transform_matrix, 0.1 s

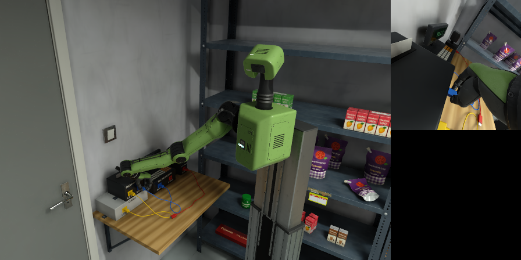R 362 -556 129, -6 -6 -100, -94 -32 8, 10, tips 14 34 125, 21 60 126, 4 57 125, -13 54 122. Base. Camera 852 789 1057, -49 -79 -38, -85 52 1
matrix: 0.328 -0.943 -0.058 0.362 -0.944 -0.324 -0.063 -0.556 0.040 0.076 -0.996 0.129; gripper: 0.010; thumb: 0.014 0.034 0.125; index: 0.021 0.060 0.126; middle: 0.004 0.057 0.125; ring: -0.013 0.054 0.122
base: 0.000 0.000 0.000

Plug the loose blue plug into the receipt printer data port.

matrix: 0.326 -0.944 -0.051 0.365 -0.944 -0.323 -0.065 -0.560 0.045 0.069 -0.997 0.129; gripper: 0.000; thumb: 0.017 0.052 0.118; index: 0.020 0.047 0.121; middle: 0.004 0.052 0.122; ring: -0.013 0.052 0.121
